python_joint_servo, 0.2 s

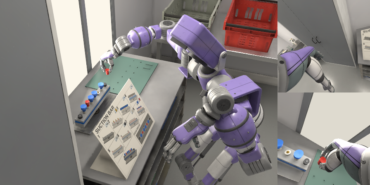R joints 116 99 -88 113 56 -72 68, 422 -531 959, 0 0 -100, 67 -74 1, 13, tips 14 32 124, 24 61 126, 6 58 124, -10 43 56. L joints 112 69 -25 103 80 -115 23, 434 388 1221, 0 0 -100, -100 0 0, 96, tips 15 12 123, 21 -106 124, 4 -106 125, -13 -107 122. Torso joints 397. Base. Camera 832 1009 2033, -29 -73 -62, -93 37 0
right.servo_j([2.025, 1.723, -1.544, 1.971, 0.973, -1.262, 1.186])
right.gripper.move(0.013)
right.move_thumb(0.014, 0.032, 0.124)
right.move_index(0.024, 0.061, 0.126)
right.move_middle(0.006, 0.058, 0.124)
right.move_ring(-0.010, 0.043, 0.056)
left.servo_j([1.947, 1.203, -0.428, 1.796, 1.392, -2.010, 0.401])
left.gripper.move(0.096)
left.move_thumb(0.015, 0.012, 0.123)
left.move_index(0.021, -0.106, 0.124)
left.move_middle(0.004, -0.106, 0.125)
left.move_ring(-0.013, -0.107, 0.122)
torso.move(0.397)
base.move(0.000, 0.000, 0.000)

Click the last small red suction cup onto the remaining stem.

right.servo_j([2.013, 1.588, -1.519, 1.959, 0.957, -1.319, 1.246])
right.gripper.move(0.000)
right.move_thumb(0.018, 0.054, 0.116)
right.move_index(0.021, 0.045, 0.120)
right.move_middle(0.006, 0.051, 0.121)
left.servo_j([1.946, 1.203, -0.427, 1.795, 1.392, -2.009, 0.400])
